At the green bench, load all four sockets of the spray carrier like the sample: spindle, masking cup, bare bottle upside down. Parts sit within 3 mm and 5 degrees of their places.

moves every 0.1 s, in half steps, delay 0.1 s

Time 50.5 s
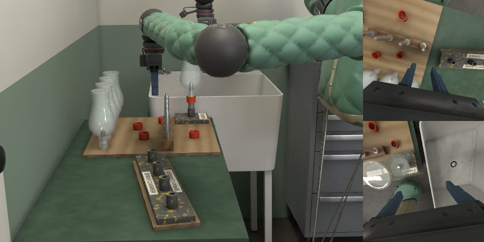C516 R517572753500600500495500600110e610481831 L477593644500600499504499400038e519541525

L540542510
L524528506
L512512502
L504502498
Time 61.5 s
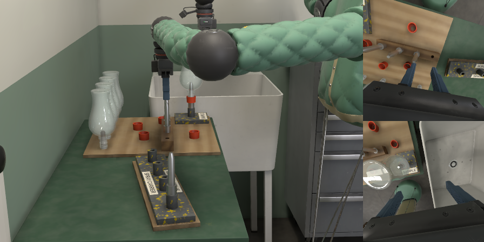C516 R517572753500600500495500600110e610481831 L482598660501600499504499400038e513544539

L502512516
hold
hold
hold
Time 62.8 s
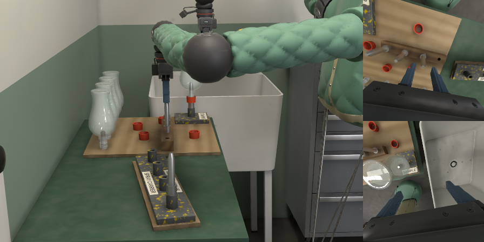C516 R517572752500600500495500600110e610481831 L481602663500600500504499400038e513546541

L504546498
L502548498502500502490
L502538498
L504518498500500500500
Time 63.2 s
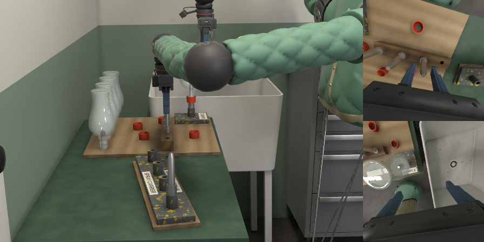C516 R517572752500600500495500600110e610481831 L482612663500600500504500400038e513551541

L502504498
hold
hold
L502496498500500500472
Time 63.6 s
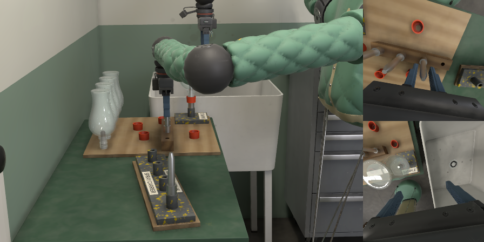C516 R517572753500600500495500600110e610481831 L482613663500600500504500400028e513552541

hold
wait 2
L502494498
L502474498
L502452498
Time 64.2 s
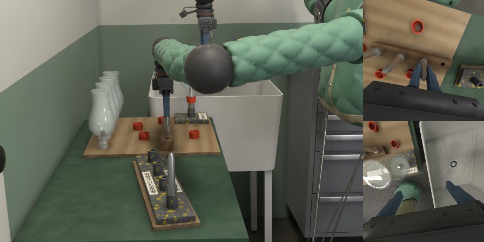C516 R517572752500600500495500600110e610481831 L482613663500600500504500400015e513551541

L504440498
L504440494
L502446476e502472488
L502462452e512480464
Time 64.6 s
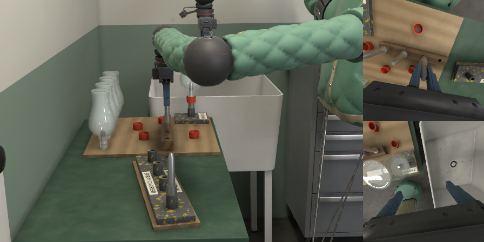C516 R517572753500600500495500600110e610481831 L482601662500600500504500400015e513544539

L500472420e524490440
L502474400e534490422
L502478392
L502482390
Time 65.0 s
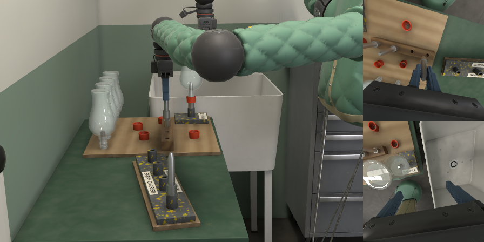C516 R517572752500600500495500600110e610481831 L482595645500600500504500400015e521541521

L502486392
L502488390
L502490388
L502492388e560498424
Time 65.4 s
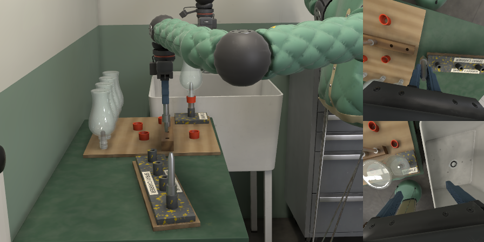C516 R517572753500600499495501600110e610481831 L482593621500600500504500400015e534540503

L502492386e562496428
L502494388e562498434
L502498390e564500436
L502496390e564500442
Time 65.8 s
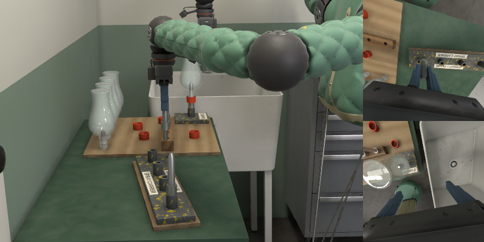C516 R517572752500600500495500600110e610481832 L483593597500600500504500400015e550539486

L502498390e566500444
L502502390e566496448
L502506392
L502506392
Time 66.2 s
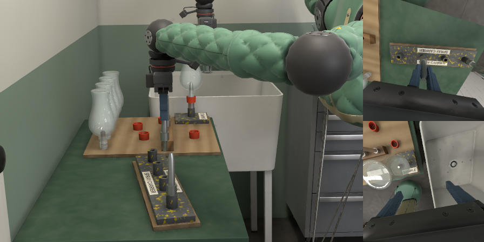C516 R517572752500600500495501600110e610482832 L483594573500600500504500400015e566539474

L502510410
L502514424
L502516452
L502514474
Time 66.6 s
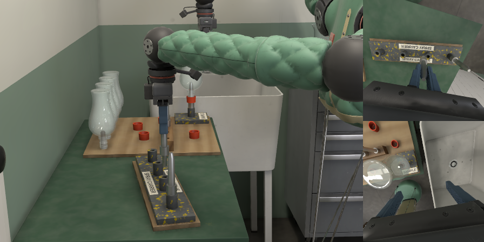C516 R517572752500600500495500600110e610482832 L483597554500600500504500400015e576540468

L500508490
hold
L502496500
hold
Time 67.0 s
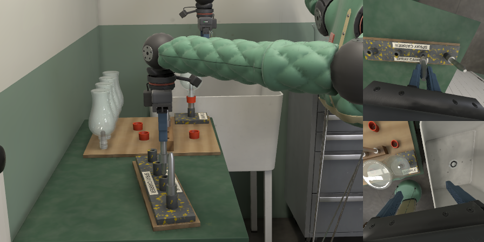C516 R517572752500600500495500600110e610482831 L483599552500600500504500400015e577540468

hold
hold
hold
L502494502
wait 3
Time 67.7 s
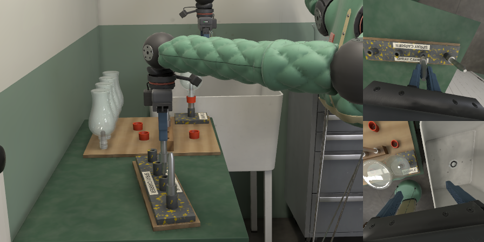C516 R517572752500600500495500600110e610482831 L483598553500600500504500400015e577540468

L502508500
L502520500
L502532500
L502536500
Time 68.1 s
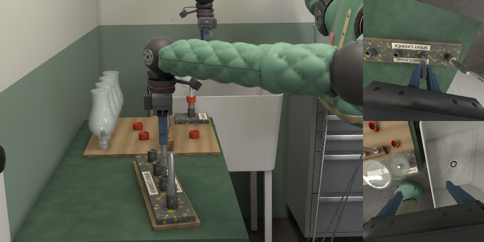C516 R517572752500600500495500600110e610482831 L483603553500600500504500400015e577542468

L502534500e490508506
L502526500
L502512500
hold
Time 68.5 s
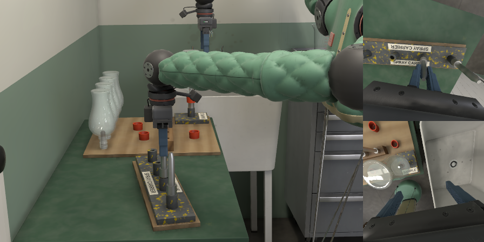C516 R517572752500600500495500600110e610481831 L483609553500600500504500400015e576543468

hold
L502500500500500500511
hold
hold
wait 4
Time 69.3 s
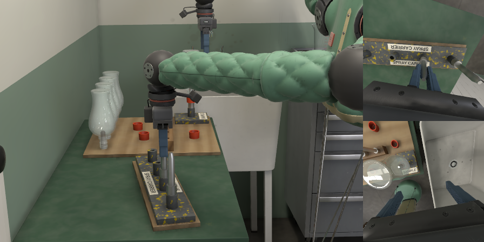C516 R517572752500600500495500600110e610481831 L483609553500600500504500400026e576543468

hold
L502492498500500500512
L502472498
L502452500
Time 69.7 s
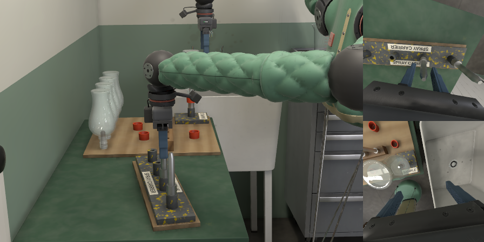C516 R517572752500600500495500600110e610481831 L483607553500600500504500400038e576543468

L502442502
L502444510
L502448534
L502456564
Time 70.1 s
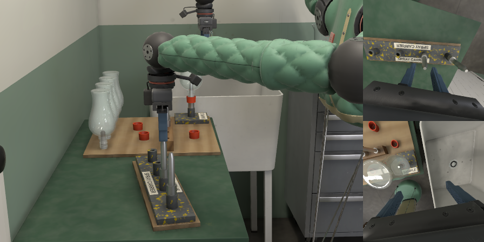C516 R517572752500600500495500600110e610481831 L483596556500600500504500400038e574540469

L502466588e436490538
L500474604e426492546
L502482610e420500556
L502486614e416502564
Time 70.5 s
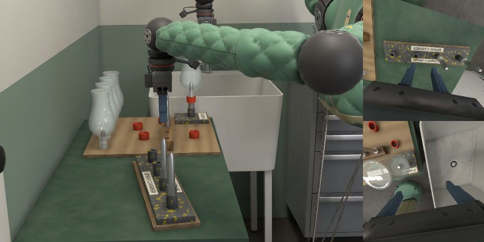C516 R517572752500600500495500600110e610482831 L483591578501600499504499400038e560538478

L502490612e418498568
Re488500496 L504498610e422506568
L502496608e426506570
L502496610e424506580
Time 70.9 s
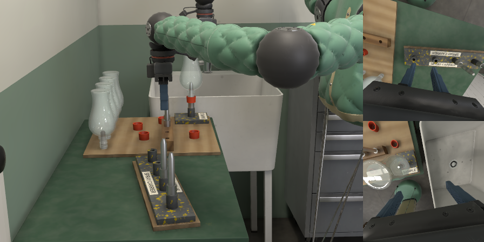C516 R517572752500600500495500600110e610481832 L482590602501600499504499400038e544538492

L502498610e428508582
L502504608e432510584
L502502610e434504588
L502504610
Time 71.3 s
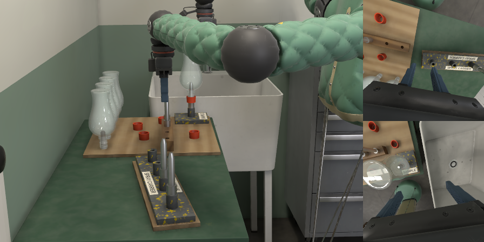C516 R517572752500600500495500600110e610482831 L482591627501600499504499400038e528538510

L500502608
L502506612
L502510610
L502512608502500502500
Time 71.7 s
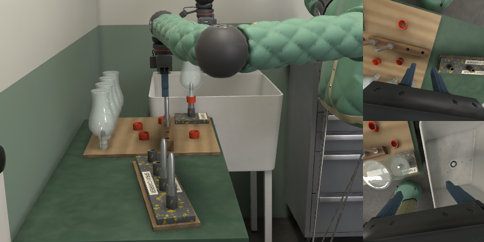C516 R517572753500600500495500600110e610482831 L481592651501600499504499400038e517540530

L502514606
L504516606
L502518590
L502520570
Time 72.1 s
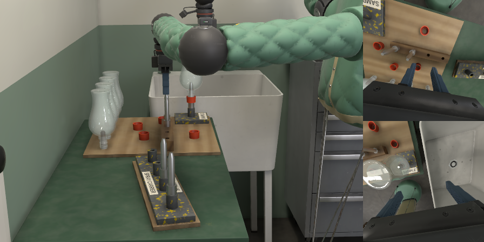C516 R517572753500600500495500600110e610481831 L481596674500600499504499400038e509542550

L502520546
L502518526
L502510510
hold
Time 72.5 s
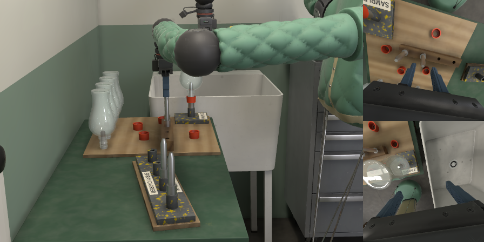C516 R517572752500600500495500600110e610481831 L481601681500600500504500400038e508545557

hold
hold
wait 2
L502496496
hold
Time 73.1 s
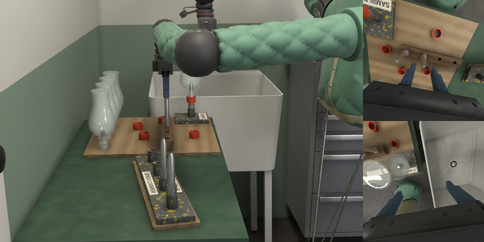C516 R517572753500600500495500600110e610481831 L481601681500600500504500400038e508545557

hold
hold
L502514498
L502532498500500500492
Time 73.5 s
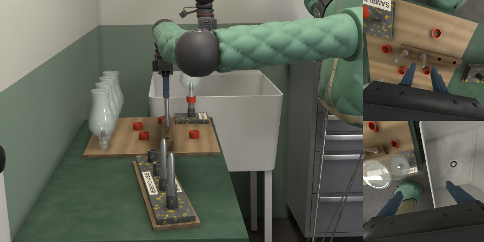C516 R517572752500600500495500600110e610481831 L481602681500600500504500400038e508545557

L502548498
L504550498500500500497
L504536498
L502518498
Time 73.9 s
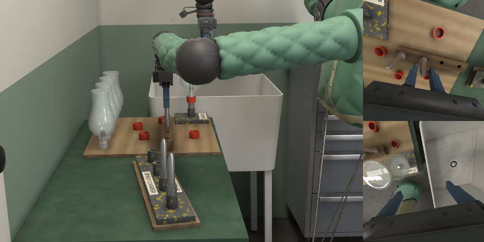C516 R517572752500600500495500600110e610481831 L481612681500600500504500400028e508551557

L502506498
hold
hold
L502496498500500500472
hold
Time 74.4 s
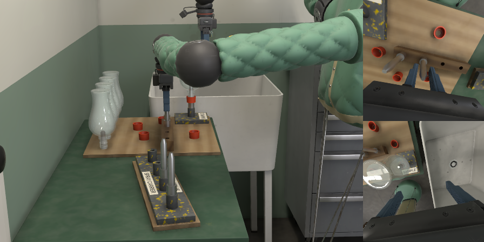C516 R517572752500600500495500600110e610481831 L481613681500600500504500400028e508551557

hold
hold
L504484498
L504462498
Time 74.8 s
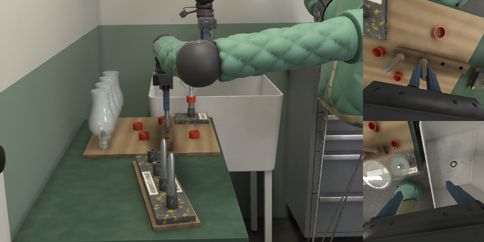C516 R517572752500600500495500600110e610481831 L481613681500600500504500400015e508551557

L502444498
L502436496
L500442482
L500456460
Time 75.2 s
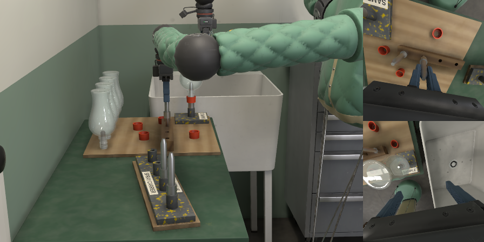C516 R517572753500600500495500600110e610481831 L481602680500600500504500400015e508545556

L498464432
L498470406
L496476388
L496482384e534492410
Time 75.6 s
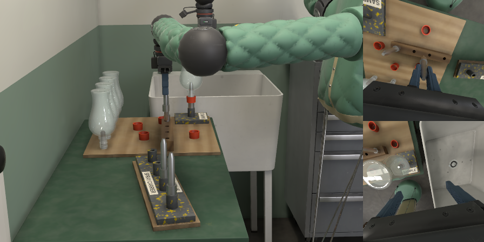C516 R517572752500600500495500600110e610481831 L480595664500600500504500400015e513542538

L498486388e536492416
L498488388e542496412
L498490390e544500418
L496488386e550498414
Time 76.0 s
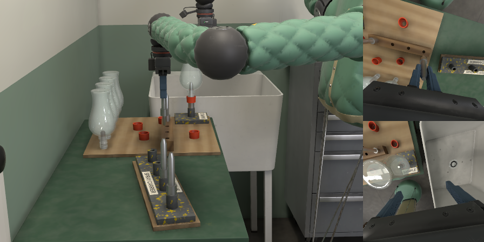C516 R517572752500600500495501600110e610481831 L480593640500600500504500400015e523540518

L496494384e552504420
L496496384e554500424
L496496386
L498500386
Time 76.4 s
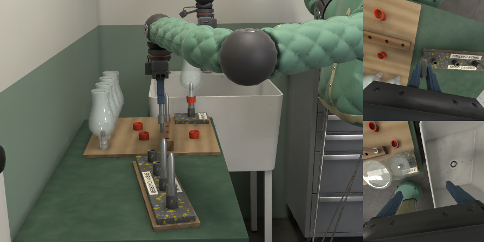C516 R517572752500600500495500600110e610481832 L479592615500600500504500400015e537539499

L496500388
L496506388
L498510396
L500514414e544504462
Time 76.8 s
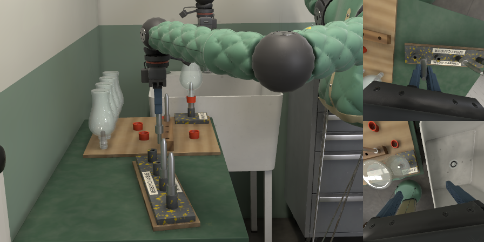C516 R517572752500600500495501600110e610482832 L478594591500600500504500400015e551540485

L498516436e532500472
L498516460
L500512478
L502504492
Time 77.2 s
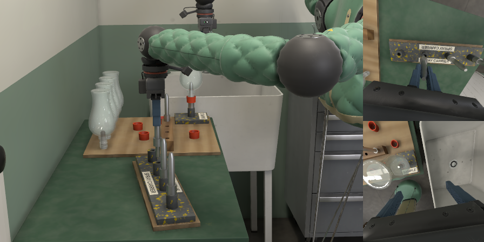C516 R517572752500600500495500600110e610482832 L478598579500600500504500400015e557540480

hold
hold
hold
L502506500
L502516500
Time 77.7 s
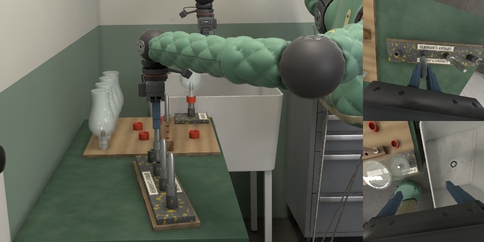C516 R517572752500600500495500600110e610482832 L478599579500600500504500400015e557541480

L502530500
L502536500
L502534498
L502524498
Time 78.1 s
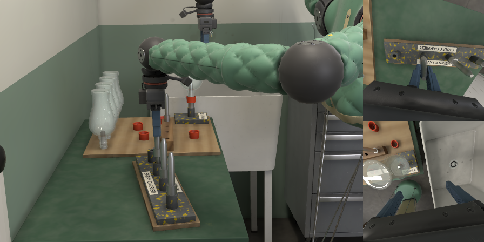C516 R517572752500600500495500600110e610482832 L478606579500600500504500400015e557544481

L502512498
hold
hold
L502500498500500500511
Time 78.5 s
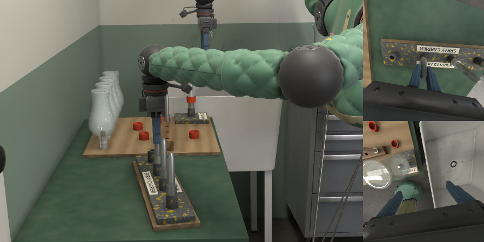C516 R517572752500600500495500600110e610482832 L478609579500600500504500400015e557545481

hold
hold
hold
L504486498500500500512
